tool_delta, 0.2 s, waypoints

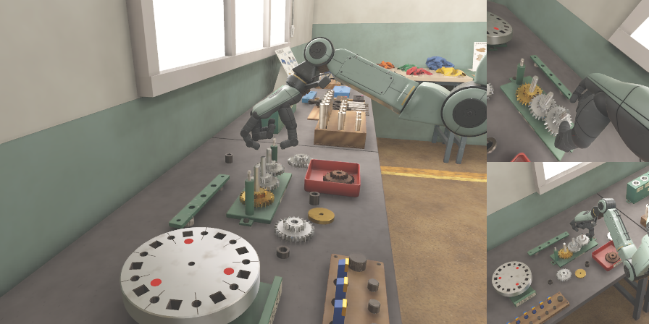R 65 295 830, 0 100 -9, -100 0 -2, 30, tips 22 22 129, 22 91 130, 8 51 85, -14 50 74. Base. Camera 395, 0 37 93, 100 1 0

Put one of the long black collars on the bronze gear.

R513490471502501499499t500500500i500499500m500501503r500499504 B500500500
